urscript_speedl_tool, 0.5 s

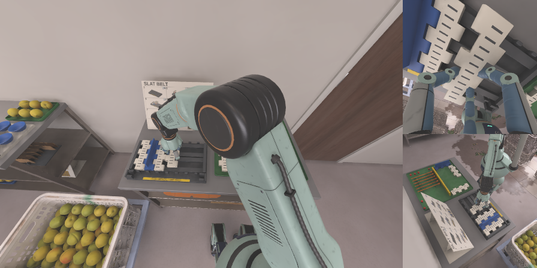R -138 610 344, -1 100 0, 100 1 -5, 37, tips 0 -30 147, 21 12 145, -21 12 145. Base. Head 2 53. Camera 1498, 0 79 61, 100 0 0

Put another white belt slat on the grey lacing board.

speedl(in_tool([-0.005, -0.009, 0.056, 0.01, 0.00, 0.00]), a=5)
rq_move(217)
set_thumb([0.000, 0.000, 0.000])
set_index([0.000, 0.000, 0.000])
set_middle([-0.002, 0.001, 0.000])
set_base([0.000, 0.000, 0.000])
set_head([0.00, 0.00])
